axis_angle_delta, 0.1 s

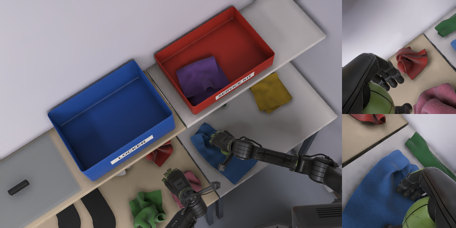R 541 -29 16, 1 0 -100, 98 19 1, 57, tips 15 10 124, 21 83 126, 4 82 125, -12 84 122, -27 85 110. L 495 195 143, 21 1 -98, -98 1 -21, 36, tips 15 -21 124, 21 -72 125, 4 -73 125, -12 -73 121, -28 -75 109. Base. Camera 51 321 1932, 36 -13 -92, -55 -83 -10

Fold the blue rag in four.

right position: -0.1 0.0 -0.3; rotation: -0.07 1.00 0.06 0.1; gripper: 4.7; thumb: 0.0 0.5 0.0; index: 0.0 -0.5 0.0; middle: 0.0 -0.5 0.0; ring: 0.0 -0.5 0.0; little: 0.0 -0.4 0.0
left position: 0.0 0.0 0.0; gripper: 3.7; thumb: 0.0 0.0 0.0; middle: 0.0 0.0 0.0; ring: 0.0 0.0 0.0; little: 0.0 0.0 0.0
base: 0.0 0.0 0.0
